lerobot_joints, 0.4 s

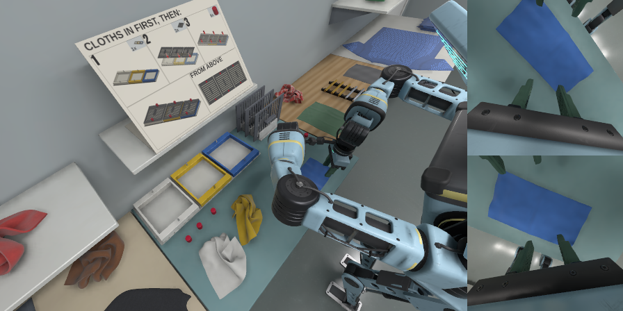R joints 115 18 -99 114 78 -77 63, 407 3 90, 14 11 -98, 57 -82 -1, 47. L joints 118 23 -104 83 107 -79 -87, 517 91 92, -17 -9 -98, -58 82 3, 47. Torso joints 429. Base. Camera 280 601 821, 50 -41 -76, -71 -69 -9
{"right_j1.pos": 114.6, "right_j2.pos": 17.8, "right_j3.pos": -98.7, "right_j4.pos": 114.1, "right_j5.pos": 77.9, "right_j6.pos": -76.8, "right_j7.pos": 63.4, "right_grip.pos": 43, "left_j1.pos": 118.4, "left_j2.pos": 22.8, "left_j3.pos": -104.4, "left_j4.pos": 83.5, "left_j5.pos": 106.8, "left_j6.pos": -78.6, "left_j7.pos": -87.5, "left_grip.pos": 43, "t1.pos": 428.5, "forward.pos": 0.0, "left.pos": 0.0, "turn_left.pos": 0.0}

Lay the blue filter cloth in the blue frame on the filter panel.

{"right_j1.pos": 113.0, "right_j2.pos": 12.5, "right_j3.pos": -99.2, "right_j4.pos": 111.7, "right_j5.pos": 73.9, "right_j6.pos": -80.2, "right_j7.pos": 82.2, "right_grip.pos": 43, "left_j1.pos": 116.9, "left_j2.pos": 18.9, "left_j3.pos": -104.4, "left_j4.pos": 80.7, "left_j5.pos": 107.0, "left_j6.pos": -80.3, "left_j7.pos": -102.0, "left_grip.pos": 43, "t1.pos": 428.3, "forward.pos": -0.2, "left.pos": 0.2, "turn_left.pos": 0.0}
